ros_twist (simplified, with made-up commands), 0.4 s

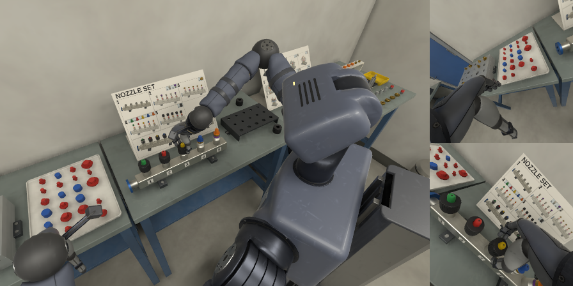R 507 -92 127, -1 0 -100, 98 -21 -1, 49, tips 15 15 125, 24 79 126, 6 79 126, -10 41 63, -21 39 57. L 470 389 168, 0 0 -100, -100 0 0, 96, tips 15 12 123, 21 -106 124, 4 -106 125, -13 -107 122, -28 -104 102. Base. Camera 56 359 761, 39 -60 -70, -83 -56 1

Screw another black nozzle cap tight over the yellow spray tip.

right_twist: {linear: {x: 0.000, y: 0.000, z: 0.000}, angular: {x: -0.01, y: 0.00, z: 1.73}}
right_gripper: {position: 0.049}
right_thumb: {thumb_x: 0.000, thumb_y: 0.000, thumb_z: 0.000}
right_index: {index_x: 0.000, index_y: 0.000, index_z: 0.000}
right_middle: {middle_x: 0.000, middle_y: 0.000, middle_z: 0.000}
right_ring: {ring_x: 0.000, ring_y: 0.000, ring_z: 0.007}
right_little: {little_x: -0.001, little_y: -0.001, little_z: 0.005}
left_twist: {linear: {x: 0.000, y: 0.000, z: 0.000}, angular: {x: 0.00, y: 0.00, z: 0.00}}
left_gripper: {position: 0.096}
left_thumb: {thumb_x: 0.000, thumb_y: 0.000, thumb_z: 0.000}
left_index: {index_x: 0.000, index_y: 0.000, index_z: 0.000}
left_middle: {middle_x: 0.000, middle_y: 0.000, middle_z: 0.000}
left_ring: {ring_x: 0.000, ring_y: 0.000, ring_z: 0.000}
left_little: {little_x: 0.000, little_y: 0.000, little_z: 0.000}
cmd_vel: {linear: {x: 0.000, y: 0.000}, angular: {z: 0.000}}
